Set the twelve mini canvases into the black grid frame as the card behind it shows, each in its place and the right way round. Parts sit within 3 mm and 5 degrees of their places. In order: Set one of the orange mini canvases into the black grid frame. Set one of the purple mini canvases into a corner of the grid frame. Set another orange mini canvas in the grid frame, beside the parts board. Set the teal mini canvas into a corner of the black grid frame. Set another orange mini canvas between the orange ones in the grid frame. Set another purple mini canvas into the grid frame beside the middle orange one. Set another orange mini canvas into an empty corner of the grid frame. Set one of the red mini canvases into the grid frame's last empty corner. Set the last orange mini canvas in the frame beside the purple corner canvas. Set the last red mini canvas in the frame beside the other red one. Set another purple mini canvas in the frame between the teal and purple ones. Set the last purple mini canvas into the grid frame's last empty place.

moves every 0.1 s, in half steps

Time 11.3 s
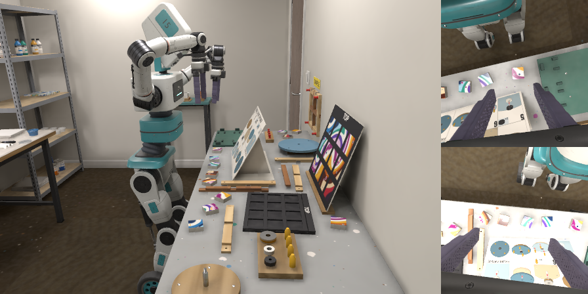C518 R477567641500600500515500599128e426511588 L493583716491600502518500598070e491523789

L504608510502502506500e525548510
L501608507502502506500e524548503
L500606506501502507500e523548501
L501606504501502507500e523550498
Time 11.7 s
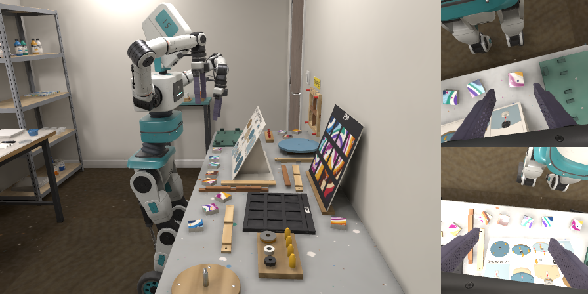C518 R477567641500600500515500599128e426511588 L493610718484599503519500598070e497534790

L500608503500502506500e523552496
L499608501500502506500e522554491
L499606501501502507500e521554487
L500596503502502506500
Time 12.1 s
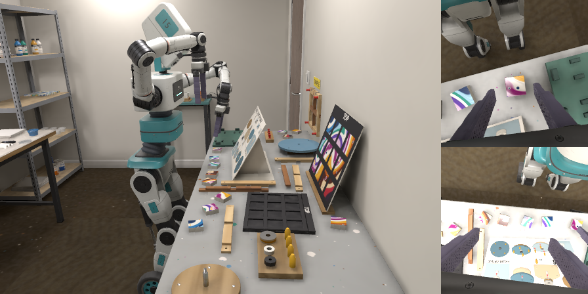C518 R477567642500600500515500599128e426511588 L493633718479598505521500598070e502546788

L499582501501502504500
L499558501500502506500
L499536501500502506500
L500516500
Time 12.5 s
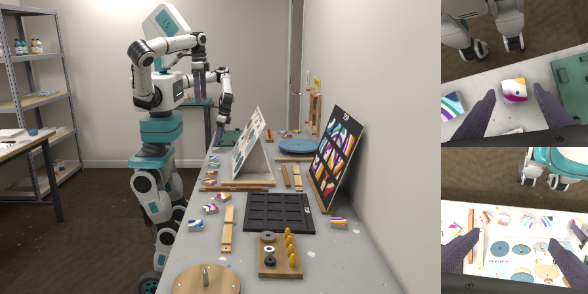C518 R477567642500600500515500599128e426511588 L493645719475597506522500597070e504554786

hold
L500500500500500500500
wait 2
L501510499
L502524496
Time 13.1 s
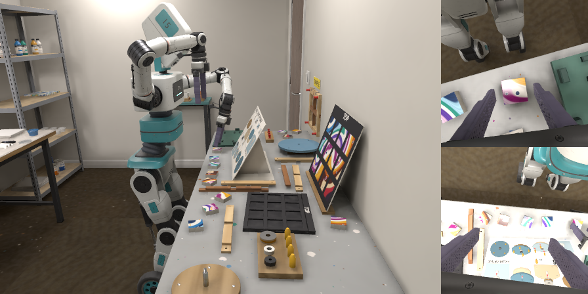C518 R477567641500600500515500599128e426511588 L493646719475597506522500597070e504555786

L503534497
L501538499500500500475
L500530500
L500518500
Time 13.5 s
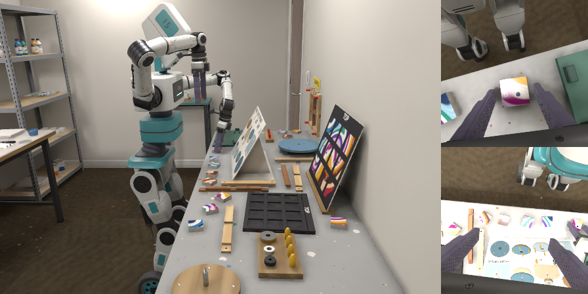C518 R477567641500600500515500599128e426511588 L493653718475597506523500597070e505560784

L500508500
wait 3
L500502500500500500494
hold
hold
L500492500e500488494
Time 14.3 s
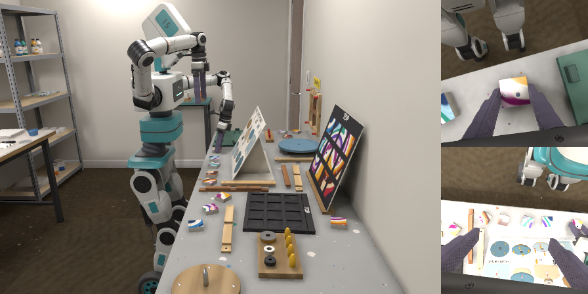C518 R477567641500600500515500599128e426511588 L493654718475597506523500597050e505560784

L500478500
L501452501
L502434509500498500500
L512434529500488494500
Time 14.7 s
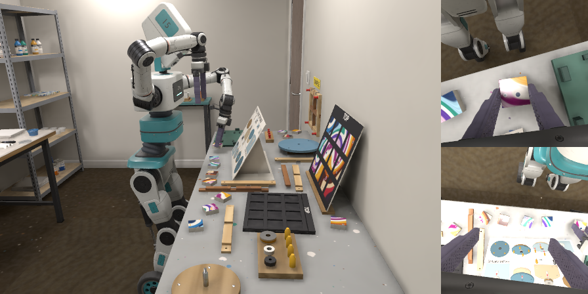C518 R477567641500600500515500599128e426511588 L493646718475597505522500597050e504554786

L522444552499476490500
L530466570498462486500
L535486579501452480500
L537498577504448478500e447488576
